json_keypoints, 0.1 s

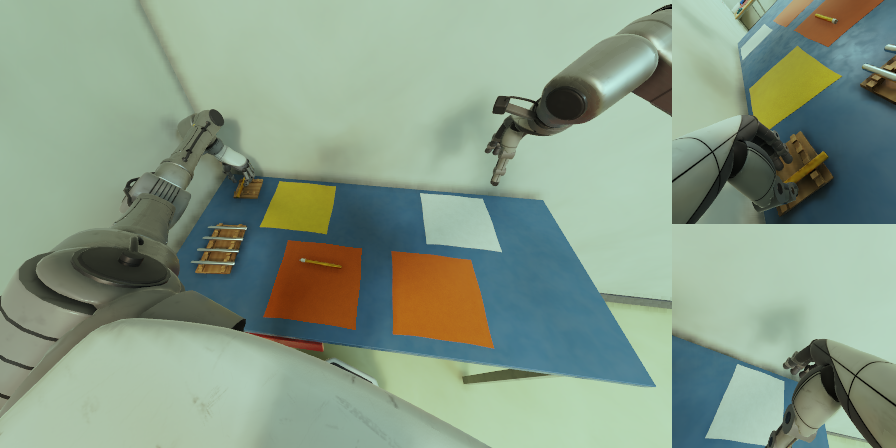R 670 -126 464, 0 0 -100, 100 0 0, 104, tips 9 -10 133, 25 112 135, 7 113 135, -11 113 131. L 595 664 186, 3 22 -98, -39 90 19, 26, tips 15 -30 134, 25 -72 135, 6 -71 135, -12 -72 131. Base. Head 24 52. Camera 126 33 791, 56 25 -79, 41 -91 0
{"right": {"points": [670.4, -125.5, 584.2, 608.2, -125.7, 464.3, 731.9, -125.6, 464.0], "thumb": [8.8, -10.0, 133.1], "index": [24.9, 112.2, 134.9], "middle": [6.5, 112.7, 135.3], "ring": [-11.4, 113.1, 131.3]}, "left": {"points": [591.1, 637.6, 302.7, 585.7, 684.7, 190.1, 603.3, 643.4, 181.3], "thumb": [15.1, -29.7, 134.2], "index": [25.2, -71.9, 135.2], "middle": [6.4, -71.4, 135.2], "ring": [-11.5, -72.1, 131.0]}, "base": [0.0, 0.0, 0.000], "head": [0.420, 0.908]}

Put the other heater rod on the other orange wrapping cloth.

{"right": {"points": [670.1, -125.6, 584.3, 608.2, -125.7, 464.3, 731.9, -125.6, 464.2]}, "left": {"points": [590.6, 638.1, 299.0, 585.4, 685.2, 186.4, 603.0, 644.3, 177.6], "thumb": [14.8, -30.0, 134.2], "index": [25.1, -72.0, 135.2]}, "base": [-0.2, 0.0, 0.000]}
